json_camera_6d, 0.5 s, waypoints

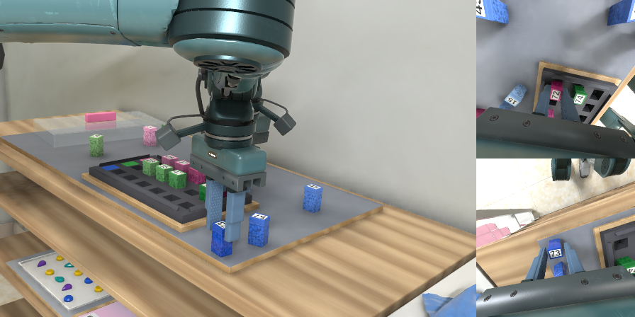R -21 94 741, -7 95 29, -60 -27 75, 34. L -18 39 907, -16 91 38, -72 16 -68, 20. Base. Camera 358, 6 -96 -29
{"right": {"position": [-0.021, 0.094, 0.741], "rotation": [-0.794, 0.127, -0.594, -0.604, -0.271, 0.750], "gripper": 0.034}, "left": {"position": [-0.018, 0.039, 0.907], "rotation": [0.675, 0.386, -0.629, -0.720, 0.158, -0.676], "gripper": 0.020}, "base": [0.000, 0.000, 0.000]}

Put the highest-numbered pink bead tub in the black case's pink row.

{"right": {"position": [-0.021, 0.095, 0.742], "rotation": [-0.794, 0.128, -0.594, -0.604, -0.271, 0.749], "gripper": 0.018}, "left": {"position": [-0.018, 0.039, 0.907], "rotation": [0.675, 0.387, -0.628, -0.720, 0.159, -0.676], "gripper": 0.031}, "base": [0.000, 0.000, 0.000]}
